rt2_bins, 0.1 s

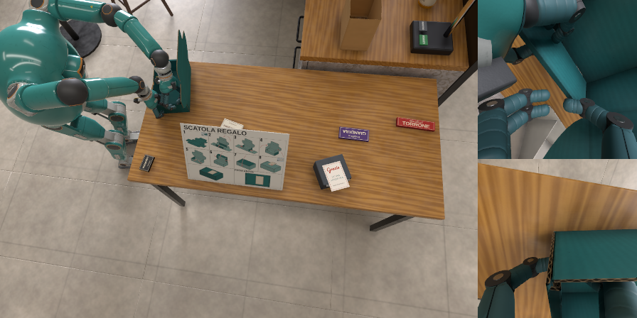R 504 -157 23, 19 -1 -98, 1 100 -1, 6, tips 0 -13 129, 12 11 130, -12 10 131. L 584 -177 89, 4 -44 -90, 64 70 -31, 17, tips 0 16 128, 12 -18 131, -12 -18 131. Base. Camera 943 -912 1364, -6 34 -94, 100 -5 -8

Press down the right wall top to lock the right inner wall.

0 128 128 128 128 128 128 251 128 127 129 128 129 129 128 129 129 128 128 128 128 128 128 178 128 128 128 128 128 128 128 128 128 128 128 128
